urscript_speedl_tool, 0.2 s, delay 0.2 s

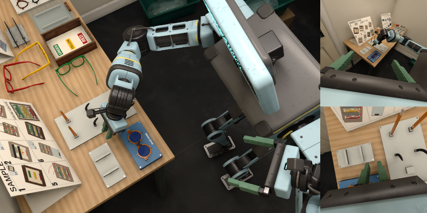R -218 1035 407, -36 91 -22, -53 0 85, 22. L 184 723 209, -83 42 37, 43 6 90, 110. Base. Camera 1122, -2 90 44, 100 2 0

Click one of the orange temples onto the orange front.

speedl(in_tool([0.117, 0.144, 0.065, 0.00, 0.04, -0.01]), a=5) # right
rq_move(204) # right
speedl(in_tool([0.000, 0.000, 0.000, 0.00, 0.00, 0.00]), a=5) # left
rq_move(0) # left
set_base([0.000, 0.000, 0.00])
